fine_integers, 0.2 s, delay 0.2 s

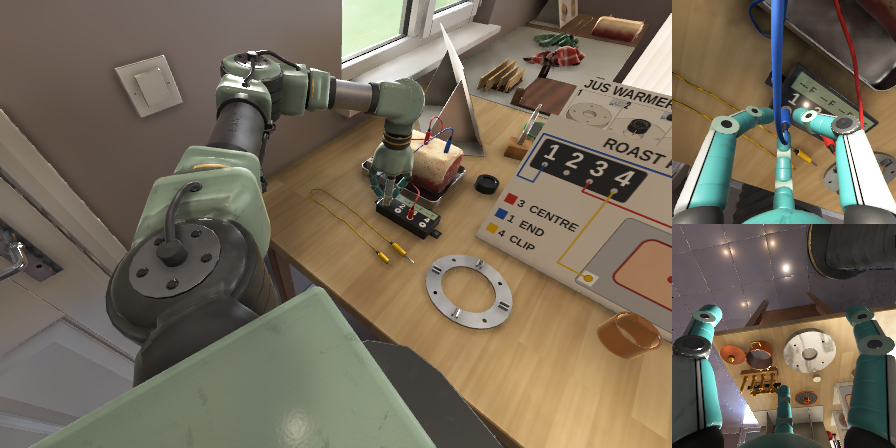R 334 -430 1123, 0 0 -100, 42 91 0, 142, tips 0 -82 147, 71 41 147, -71 41 147. L 475 453 922, -1 -1 -100, 98 -22 -1, 25, tips 0 20 146, 18 -10 146, -17 -10 147. Base. Head 57 48. Camera 68 66 1424, 37 56 -74, 83 -55 0
33422,-42952,112308,-6797,-30661,-28,14210,0,-8184,14667,7071,4080,14674,-7071,4082,14673,47499,45264,92246,-24526,-19589,189,2457,0,2022,14616,1753,-1039,14627,-1740,-1036,14658,0,0,0,9880,8385

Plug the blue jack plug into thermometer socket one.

33457,-42948,112296,-6797,-30654,-13,14210,0,-8180,14669,7068,4078,14675,-7068,4079,14675,47684,45341,92196,-24523,-19586,191,1477,0,1623,14616,1356,-841,14628,-1341,-736,14658,1,0,-1,9875,8385
